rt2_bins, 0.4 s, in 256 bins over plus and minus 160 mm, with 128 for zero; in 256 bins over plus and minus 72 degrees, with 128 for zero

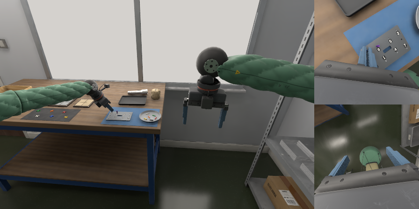R 639 -49 230, 0 0 -100, 0 -100 0, 110. L 979 484 31, 39 -31 -87, -62 -78 0, 4. Camera 153 20 549, 87 17 -47, 19 -98 0

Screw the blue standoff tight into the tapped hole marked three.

0 128 128 128 128 128 128 0 130 128 128 128 128 64 255
